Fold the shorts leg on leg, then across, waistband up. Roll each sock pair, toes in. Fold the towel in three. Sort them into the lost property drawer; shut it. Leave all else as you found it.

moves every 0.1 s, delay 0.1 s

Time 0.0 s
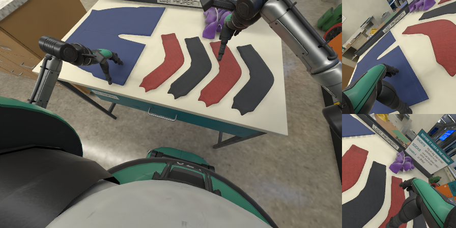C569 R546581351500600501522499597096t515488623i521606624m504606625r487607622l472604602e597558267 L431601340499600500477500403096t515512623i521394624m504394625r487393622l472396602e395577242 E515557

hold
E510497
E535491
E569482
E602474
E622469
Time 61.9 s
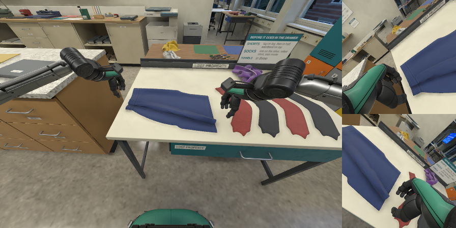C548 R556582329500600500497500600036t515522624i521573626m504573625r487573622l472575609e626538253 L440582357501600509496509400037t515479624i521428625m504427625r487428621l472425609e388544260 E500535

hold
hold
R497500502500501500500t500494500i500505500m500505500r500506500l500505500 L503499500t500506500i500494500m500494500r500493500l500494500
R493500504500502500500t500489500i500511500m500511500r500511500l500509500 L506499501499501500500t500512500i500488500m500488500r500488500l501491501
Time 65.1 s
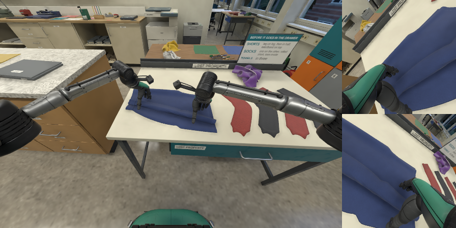C548 R530606345495598483529517594096t515488623i521604625m504606625r487607622l472604603e598549283 L463606365495598483472483405096t515512623i521394624m504394625r487393622l472397603e411551280 E500535

R500503500
L500501499
hold
hold
hold
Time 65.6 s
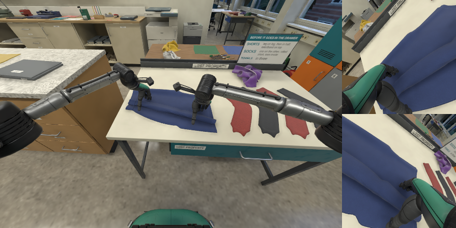C548 R530607345495599484529517594096t515488623i521604625m504606625r487607622l472604603e598549283 L463607365495598483472483405096t515512623i521394624m504394625r487393622l472397603e411552280 E500535

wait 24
R499500498 L500500498
R498500496 L499500496500501500500
R498500493 L498500494
R498499492 L497499492e492496497
R497499490 L496499490
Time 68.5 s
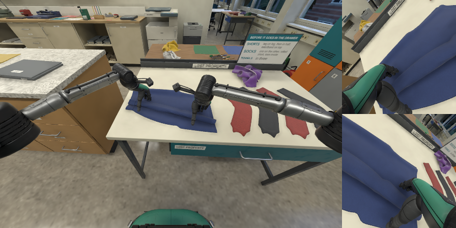C548 R530607343495599484529517594096t515488623i521604625m504606625r487607622l472604603e599549282 L463607364495598483472483406096t515512623i521394624m504394625r487393622l472397603e409551279 E500535

R496499489 L496499489
R496499488 L496500489
R496499488500499500500 L496500488
R496500487 L496499488
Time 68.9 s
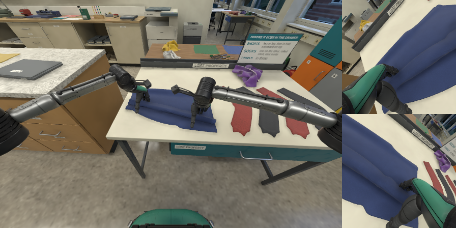C548 R528606339495599484529517594096t515488623i521604625m504606625r487607622l472604603e600550281 L461606359495599484472483406096t515512623i521394624m504394625r487393622l472397603e405551276 E500535

R496500487 L496499488
R496499488 L496499488
R496499488e500497500 L496500488
R496499488 L496499488
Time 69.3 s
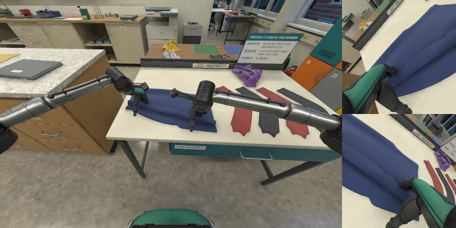C548 R527606334495599484528517595096t515488623i521604625m504606625r487607622l472604603e600550281 L460606354495599484472483406096t515512623i521394624m504394625r487393622l472397603e401550273 E500535

R496498488 L496498488
R496498488 L496498488
R496498488 L496498488
R496499488 L496498488
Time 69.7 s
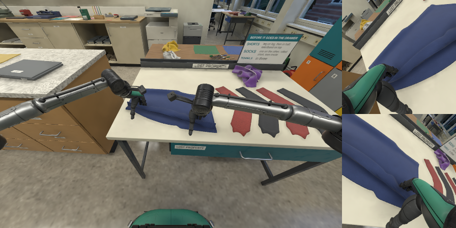C548 R525606329495599484528517595096t515488623i521604625m504606625r487607622l472604603e601550281 L458606350495599484472483406096t515512623i521394624m504394625r487393622l472397603e398550270 E500535

R496498487 L496498488
R496498487 L497498488
R496498487 L496498487
R496499488 L496498487
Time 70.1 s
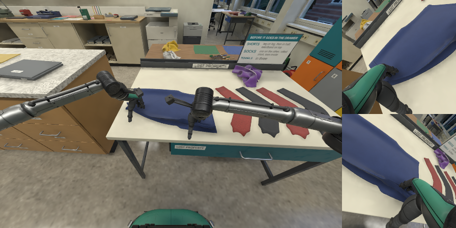C548 R524605324495599484528517595096t515488623i521604625m504607625r487607622l472604603e601550280 L457605345495599484472483406096t515512623i521394624m504394625r487393622l472397603e394550266 E500535

R496499488499500499500i500502499 L496498488
R496498488i500503499 L496498489
R496497489i500503499 L496497489
R497495490 L496495490
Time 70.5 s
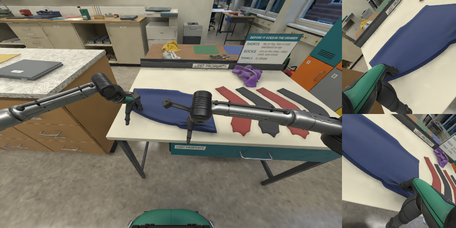C548 R522605319496599484528517594096t515488623i521603625m504607625r487607622l472604603e601551280 L456605340495599484472483406096t515512623i521394624m504394625r487393622l472397603e392549263 E500535

R497494491 L497494491
R498493492e500495501 L498493492
R498492493e500494502 L498492493
R498493495i500499500 L499493495
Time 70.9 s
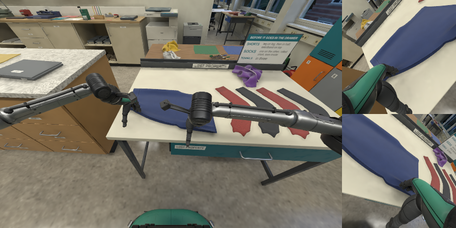C548 R521602315496599483528517594096t515488623i521606624m504607625r487607622l472604603e601549281 L454602336495599484472483406096t515512623i521394624m504394625r487393622l472397603e389548260 E500535

R499495497 L499495497
hold
R500499499i500501500
L500500499
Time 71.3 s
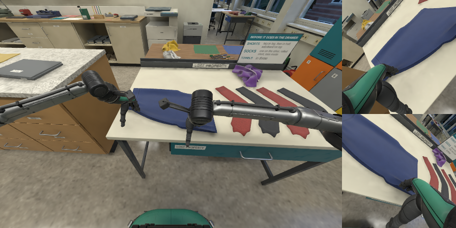C548 R521600314496599483528517594096t515488623i521605624m504607625r487607622l472604603e601548281 L454600335495599484472483406096t515512623i521394624m504394625r487393622l472397603e389547260 E500535

hold
hold
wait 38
R498497501501498500500t500509501i500496501m500495500r500496500l500497502 L498497500t500490502i500504501m500505500r500504500l500504502
R496495503501496500500t500514501i500490501m500490500r500490500l500492504 L495494499500499500500t500484502i500510501m500510500r500510500l500508504
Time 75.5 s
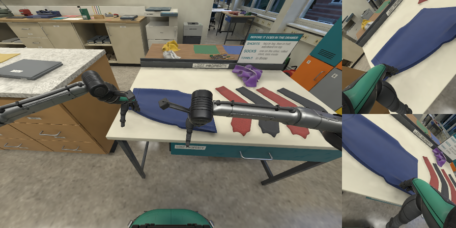C548 R521600314496598483528517594096t515488623i521606624m504606625r487606622l472604603e601548281 L454600335495599484472483406096t515512623i521394624m504394625r487393622l472397603e388547259 E500535

R492491504501493500500t500515501i500488501m500488500r500489500l500491505 L492490499501498500500t500484501i500513501m500512500r500511500l500510505
R490489505502490500500t500513500i500488500m500488500r500489500l500492504 L490488498502497499500t500488500i500512500m500512500r500511500l500511503
R488487507502488501500t500506500i500488500m500488500r500489500l500491503 L487486498502496499500t500496500i500512500m500512500r500511500l500504502
R488486509503486501500t500505500i500496500m500494500r500490500l500495502 L486485498502496499500t500496500i500504500m500506500r500510500l500504500
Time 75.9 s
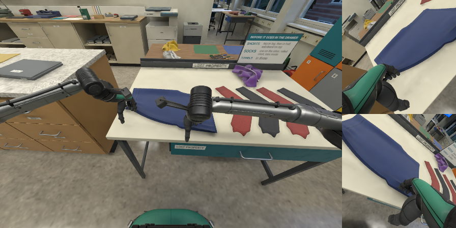C548 R518597316498599485517515597069t515507624i521590625m504591625r487592622l472593608e599547282 L450596334496599485475485405069t515493624i521410625m504409625r487408622l473412609e386546256 E500535

R487486509503486500500t500503500i500495500m500495500r500496500l500496501 L486484498502496500500t500497500i500505500m500505500r500504500
R487487509503486500500t500505500i500499500m499500500r500497500l500497500 L486485498502496500500t500495500i500501500m500501500r500503500e493489490
R487489510502486500500t501514499i500493500m500497500 L486487498502496499500t501484499i500508500m500503500e493491489
R488491510503485501500t500502500i500499500m500499500 L486488498502496499500t500498500i500502500m500501500
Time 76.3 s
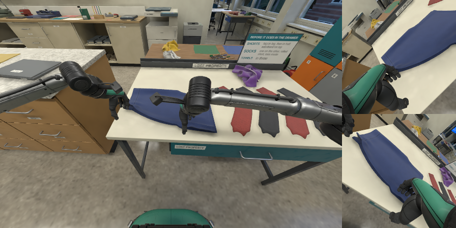C548 R512591320500599488497512599058t515512624i521585625m504586625r487585622l472586609e597544284 L445590333497599488480488403058t515489625i521416626m504415625r487415622l473414609e383542251 E500535

R488495510503486501500t500496500m500498500 L487491497502496499500t500504500i500499500m500502500
R488497510502486501500 L487492497502496500500i500497500m500501500
R488499511501486501500 L487494498502497500500
R488500511501485501500e497497502 L487494498501498500500
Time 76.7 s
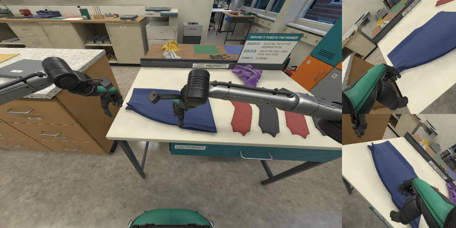C548 R507589324502600491476509597057t515511624i521583625m504584625r487584622l472586609e596544285 L439586332499600491486491401057t515489624i521417626m504417625r487416622l473414609e381541247 E500535

R488500511501485501500 L487495498501498500500
R488499511501486501500 L488494497501498500500
R489499512501486501500 L488495497501498500500
R489500512501486502500 L488495497501498500500
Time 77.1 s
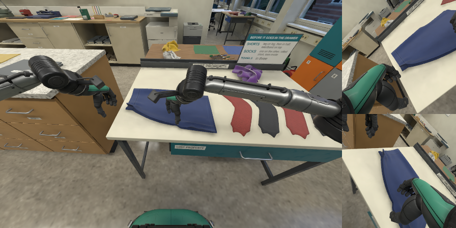C548 R502590329503600493456508590058t515511624i521583625m504584625r487584622l472586609e594544286 L434584331499600493488493401058t515489624i521417626m504417625r487416622l473414609e379540243 E500535

R489500512502486502500 L487495498501498500500
R489500512502486501500 L488495498501498500500
R489500512501485501500 L488496497501498500500
R489501512501485501500 L488496497501498500500
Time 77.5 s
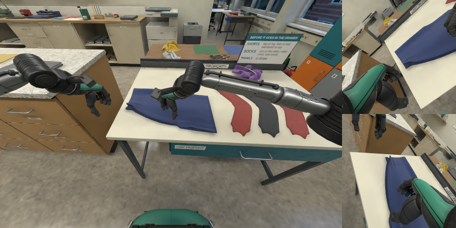C548 R497589334502600495439505579058t515511624i521583625m504584625r487584622l472586609e591545287 L429583330499600494491494401058t515489624i521417626m504417625r487416622l473414609e378539238 E500535

R489501513501486501500 L488496497501498500500
R489501513501486501500 L489496497501498500500
R489501514501486502500 L489497497501498500500
R490501513501486502500 L489497497501498500500
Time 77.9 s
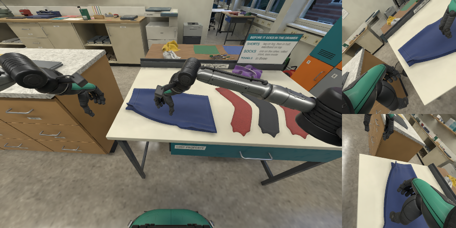C548 R492590339502600496423504564058t515511624i521583625m504584625r487584622l472586609e586546289 L424581329499600496494496400058t515489624i521417626m504417625r487416622l473414609e377537234 E500535

R490501514501486501500 L489497497501498500500
R490502514501485501500e484500506 L489497497501498499500
R489502514501485501500 L489498497501498499500
R490502514502486501500 L488498497501497500500
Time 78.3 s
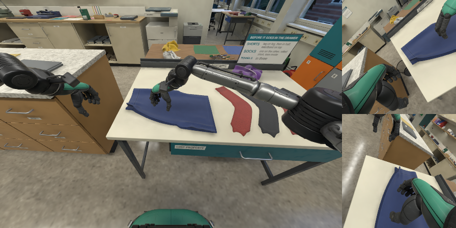C548 R488591345501600497412502547058t515511624i521583625m504584625r487584622l472586609e580547292 L420580328500600497497497400058t515489624i521417626m504417625r487416622l473414609e376536230 E500535

R490503515501486501500 L489498497
R491504515501486501500 L490498497501498500500
R491504513501487501500 L491499497501498500500
R493502512501489501500 L492500497501498500500
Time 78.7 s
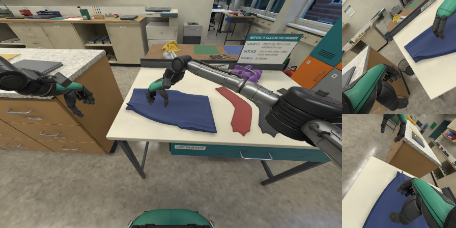C548 R484592350501600499405501530058t515511624i521583625m504584625r487584622l472586609e572548293 L416580327500600499500499400058t515489624i521417626m504417625r487416622l473414609e376536228 E500535

R495501509501491501500 L494500498
R496501506501494501500 L496500498500499500500
R498501503501497500500 L498499499
hold
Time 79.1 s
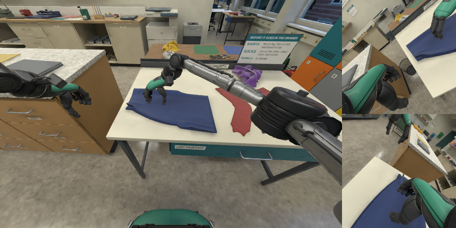C548 R481593354499600500401499517058t515511624i521583625m504584625r487584622l472586609e564549294 L413580326500600499502499400058t515489624i521417626m504417625r487416622l473414609e376535225 E500535

hold
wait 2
R500500500
B504501502
B510503506
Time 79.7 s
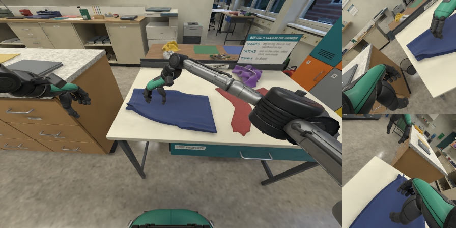C548 R481593355500600500401500516058t515511624i521583625m504584625r487584622l472586609e564549294 L413580326500600499502499400058t515489624i521417626m504417625r487416622l473414609e375535225 E500535

B518505510
B524507514
B530509518
B534510520
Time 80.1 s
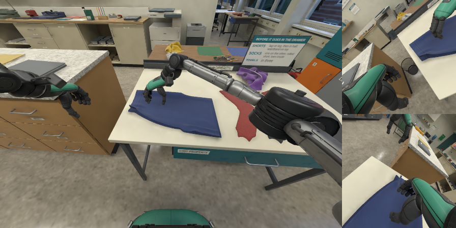C548 R481593355499600500401499516058t515511624i521583625m504584625r487584622l472586609e563549296 L413579326500600499502499400058t515489624i521417626m504417625r487416622l473414609e375535226 E500535

B536510521
B536511521
B535511521
B533510519
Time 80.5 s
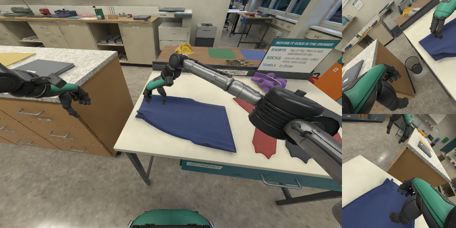C548 R481593354500600500401500516058t515511624i521583625m504584625r487584622l472586609e563549296 L413580326500600499502499400058t515489624i521417626m504417625r487416622l473414609e375535226 E500535

B529508517
B523506513
B516504509
B508502505
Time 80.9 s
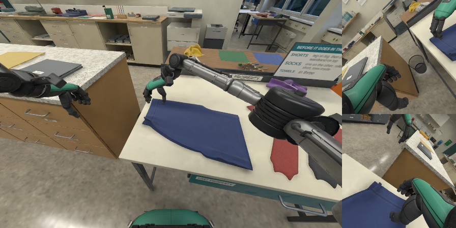C548 R481594354500600500401500516058t515511624i521583625m504584625r487584622l472586609e564549294 L413580326500600499502499400058t515489624i521417626m504417625r487416622l473414609e376535225 E500535

hold
hold
hold
hold
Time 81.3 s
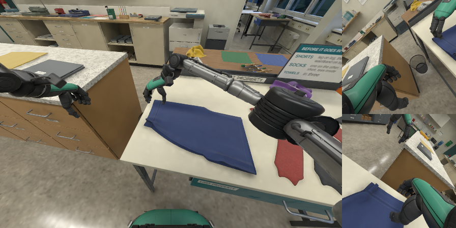C548 R481593355500600500401500516058t515511624i521583625m504584625r487584622l472586609e564549294 L413579326500600499502499400058t515489624i521417626m504417625r487416622l473414609e375535225 E500535

R500502500
R500502497500500499500
R501504495500500498500
R502506494499500497500
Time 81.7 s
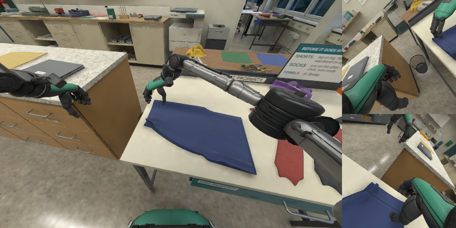C548 R481594354500600500401500516058t515511624i521583625m504584625r487584622l472586609e565549294 L413580326500600499502499400058t515489624i521417626m504417625r487416622l473414609e376535225 E500535

R502509493499499496500
R501510492499499496500
R501510492499500496500
R501510492499500496500
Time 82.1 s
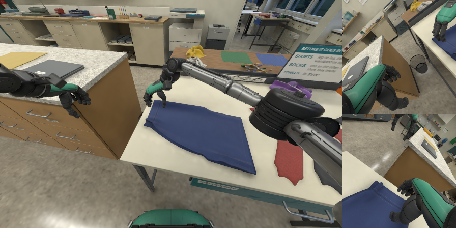C548 R482598351506600499401506516058t515511624i521583625m504584625r487584622l472586609e565550294 L413580326500600499502499400058t515489624i521417626m504417625r487416622l473414609e376535225 E500535

R501510492499499496500
R500510492499499496500
R499510493500500496500
R499510493500500497500
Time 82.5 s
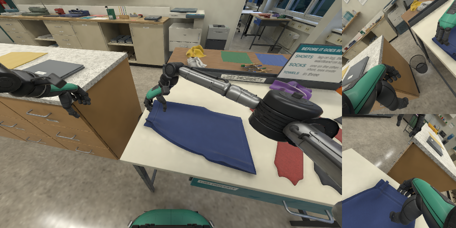C548 R482602348512599498402512515058t515511624i521583625m504584625r487584622l472586609e565551293 L413580326500600499502499400058t515489624i521417626m504417625r487416622l473414609e375535225 E500535

R499511493
R499511493
R499508492
R499504491
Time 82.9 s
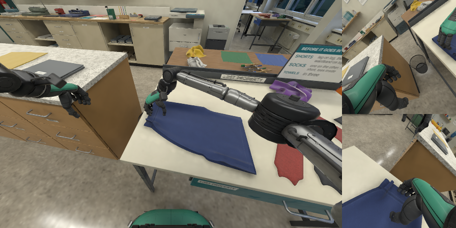C548 R482607345513599498402514515058t515511624i521583625m504584625r487584622l472586609e566553293 L413580326500600499502499400058t515489624i521417626m504417625r487416622l473414609e375535225 E500535

R498501488
R498500487
R499500486e507497500
R499500487
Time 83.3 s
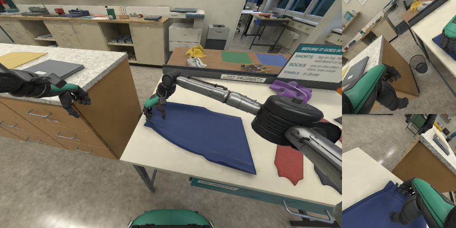C548 R482607340513599498402513515058t515511624i521584625m504584625r487584622l472586609e569553293 L413580326500600499502499400058t515489624i521417626m504417625r487416622l473414609e376535225 E500535

R498500487
R498501487499500499500
R498500488
R498500490
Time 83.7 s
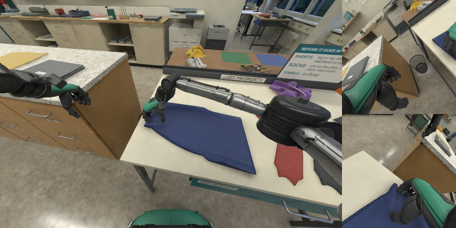C548 R481608336514599498402514515058t515511624i521584625m504584625r487584622l472586609e570553292 L413580326500600499502499400058t515489624i521417626m504417625r487416622l473414609e375535225 E500535

R499501492
R499500494
R500500497
Rm501500500
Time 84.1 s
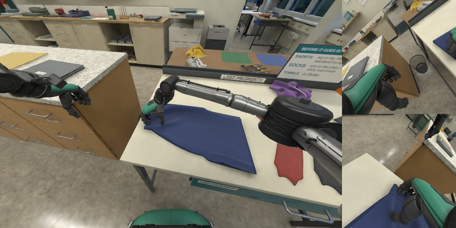C548 R481608332514599498402514515058t515511624i521583625m504584625r487584622l472586609e572553292 L413580326500600499502499400058t515489624i521417626m504417625r487416622l473414609e375535225 E500535

hold
Ri500499500
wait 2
R500501499
R500502499
Ri501500500
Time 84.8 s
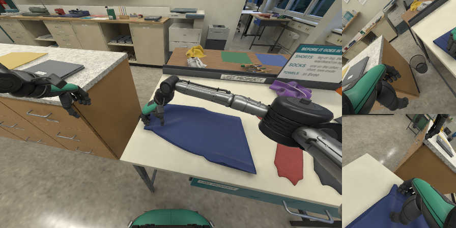C548 R481608332514599498402514515057t515511624i521583625m504583625r487584622l472586609e572554292 L413580326500600499502499400058t515489624i521417626m504417625r487416622l473414609e376535225 E500535

R501501500m499500500
hold
R500502500
hold
Ri500501500
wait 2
R500497500500500500500
R501494500m500501500
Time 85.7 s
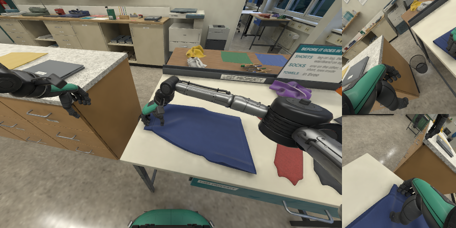C548 R481609332514599498402514515057t515511624i521583625m504583625r487584622l472586609e572554292 L413580326500600499502499400058t515489624i521417626m504417625r487416622l473414609e375535225 E500535

R501490502
R501488503
R500488507501499501500
R500491511501499503500
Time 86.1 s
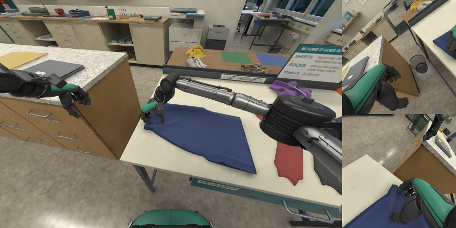C548 R481605333514599498402514515058t515511624i521584625m504584625r487584622l472586609e572552292 L413580326500600499502499400058t515489624i521417626m504417625r487416622l473414609e376535225 E500535

R499493517501499504500
R499495521500499504500
R500496522500499504500
R500498521501500504500
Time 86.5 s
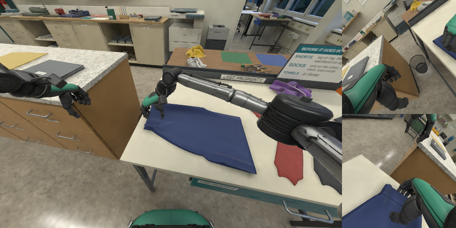C548 R480602340508600499401508513058t515511624i521584625m504584625r487584622l472586609e569553293 L413580326500600499502499400058t515489624i521417626m504417625r487416622l473414609e375535225 E500535

R501501520501500504500
R500504518501500504500
R501507516501500503500
R501508513501500502500
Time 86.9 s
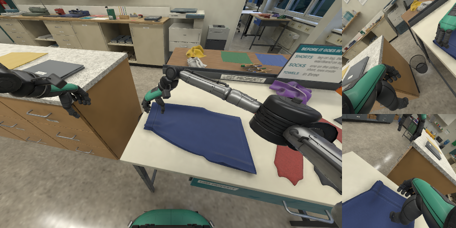C548 R480603348503600499401503513058t515511624i521584625m504584625r487584622l472586609e565554293 L413580326500600499502499400058t515489624i521417626m504417625r487416622l473414609e375535225 E500535

R501507510501500502500
R501505507
R501503503
hold
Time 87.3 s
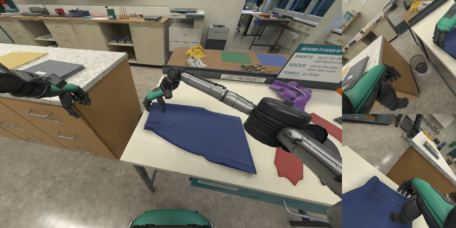C548 R480605352501600500401501513058t515511624i521584625m504584625r487584622l472586609e563555293 L413580326500600499502499400058t515489624i521417626m504417625r487416622l473414609e376535225 E500535

hold
hold
R500501499
R500502497500500501500
R500503496
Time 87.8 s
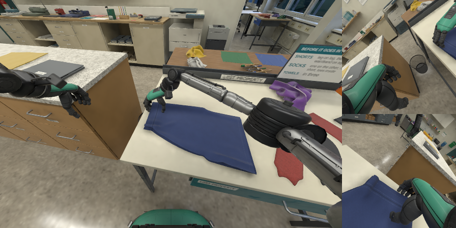C548 R480606352500600500401500513058t515511624i521584625m504584625r487584622l472586609e564556292 L413580326500600499502499400058t515489624i521417626m504417625r487416622l473414609e376535225 E500535

R500503496
R500503496
R500503496
R500502496
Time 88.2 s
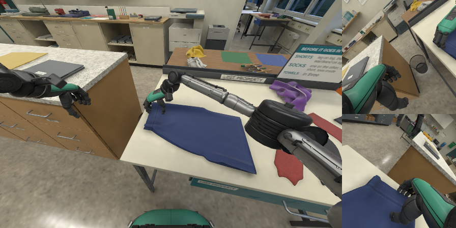C548 R480607350500600500401500513058t515511624i521584625m504584625r487584622l472586609e565557292 L413580326500600499502499400058t515489624i521417626m504417625r487416622l473414609e376535225 E500535

R500502496e504498500
hold
R500500499
hold
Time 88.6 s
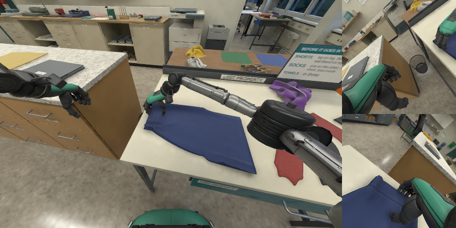C548 R480608349500600500401500513058t515511624i521584625m504584625r487584622l472586609e566556292 L413580326500600499502499400058t515489624i521417626m504417625r487416622l473414609e375535225 E500535

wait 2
R500501500
R500503500
R500504500
R500504500
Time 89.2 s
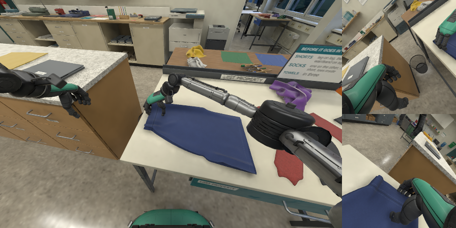C548 R480609349500600500401500513058t515511624i521584625m504584625r487584622l472586609e566557292 L413580326500600499502499400058t515489624i521417626m504417625r487416622l473414609e376535225 E500535

R500504500
R500503500
R501503500
R501504500
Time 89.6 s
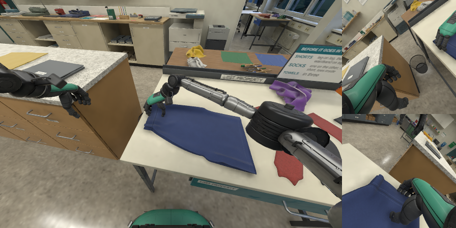C548 R480610349500600500401500513058t515511624i521584625m504584625r487584622l472586609e565557292 L413580326500600499502499400058t515489624i521417626m504417625r487416622l473414609e375535225 E500535

Ri500499500
Rm500500501
R501504500
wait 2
Rt500505500i500495500m500495500r500495500l500495500
R502504499
R504504499i500495500m500495500r500495500l500495500
R504504499t500505500i500495500m500495500r500495500l500495500
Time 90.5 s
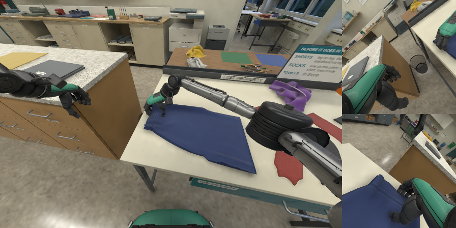C548 R480610349499600500401499513053t515512624i521579625m504579625r487580622l472581609e566558292 L413580326500600499502499400058t515489624i521417626m504417625r487416622l473414609e376535226 E500535

R504504499t500505500i500495500m500495500r500494500l500495500
R504504499t500505500i500495500m500495500r500494500l500495500
R504504500i500495500m500495500r500494500l500495500
R504504500t500505500i500495500m500495500r500494500l500495500
